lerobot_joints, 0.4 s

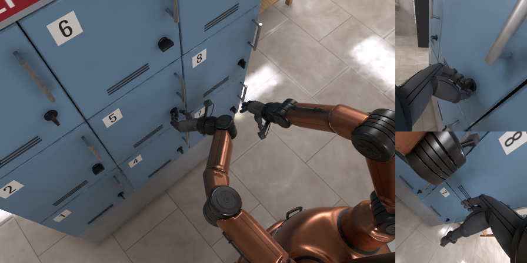R joints -41 38 -42 112 2 3 4, 535 -120 963, 0 0 -100, 100 0 0, 81, tips 13 -10 103, 18 89 104, 3 90 105, -11 90 102. L joints 8 85 50 64 32 -76 0, 744 62 926, 88 -17 -45, -15 -98 8, 16, tips 13 -23 104, 18 -53 105, 4 -52 105, -10 -51 102. Torso joints 100. Camera 237 374 2059, 32 -26 -91, -64 -77 -1
{"right_j1.pos": -40.8, "right_j2.pos": 37.7, "right_j3.pos": -41.7, "right_j4.pos": 112.0, "right_j5.pos": 2.4, "right_j6.pos": 3.1, "right_j7.pos": 4.1, "right_grip.pos": 100, "right_thumb_x.pos": 12.5, "right_thumb_y.pos": -10.3, "right_thumb_z.pos": 103.3, "right_index_x.pos": 17.8, "right_index_y.pos": 89.0, "right_index_z.pos": 104.3, "right_middle_x.pos": 3.3, "right_middle_y.pos": 89.6, "right_middle_z.pos": 105.3, "right_ring_x.pos": -10.6, "right_ring_y.pos": 89.9, "right_ring_z.pos": 102.2, "left_j1.pos": 8.5, "left_j2.pos": 84.9, "left_j3.pos": 50.2, "left_j4.pos": 63.9, "left_j5.pos": 31.9, "left_j6.pos": -76.1, "left_j7.pos": -0.3, "left_grip.pos": 20, "left_thumb_x.pos": 12.6, "left_thumb_y.pos": -23.4, "left_thumb_z.pos": 104.3, "left_index_x.pos": 17.5, "left_index_y.pos": -52.8, "left_index_z.pos": 105.2, "left_middle_x.pos": 3.6, "left_middle_y.pos": -51.6, "left_middle_z.pos": 105.2, "left_ring_x.pos": -10.4, "left_ring_y.pos": -51.0, "left_ring_z.pos": 102.4, "t1.pos": 100.4}

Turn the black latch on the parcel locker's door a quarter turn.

{"right_j1.pos": -40.7, "right_j2.pos": 37.6, "right_j3.pos": -41.6, "right_j4.pos": 111.9, "right_j5.pos": 2.4, "right_j6.pos": 3.2, "right_j7.pos": 4.1, "right_grip.pos": 100, "right_thumb_x.pos": 12.5, "right_thumb_y.pos": -10.3, "right_thumb_z.pos": 103.3, "right_index_x.pos": 17.8, "right_index_y.pos": 89.0, "right_index_z.pos": 104.3, "right_middle_x.pos": 3.3, "right_middle_y.pos": 89.6, "right_middle_z.pos": 105.3, "right_ring_x.pos": -10.6, "right_ring_y.pos": 89.9, "right_ring_z.pos": 102.2, "left_j1.pos": 12.5, "left_j2.pos": 85.0, "left_j3.pos": 56.1, "left_j4.pos": 66.5, "left_j5.pos": 32.8, "left_j6.pos": -72.6, "left_j7.pos": 4.0, "left_grip.pos": 9, "left_thumb_x.pos": 12.7, "left_thumb_y.pos": -29.9, "left_thumb_z.pos": 104.3, "left_index_x.pos": 17.5, "left_index_y.pos": -45.6, "left_index_z.pos": 105.3, "left_middle_x.pos": 3.6, "left_middle_y.pos": -51.8, "left_middle_z.pos": 105.5, "left_ring_x.pos": -10.5, "left_ring_y.pos": -48.7, "left_ring_z.pos": 101.6, "t1.pos": 99.7}
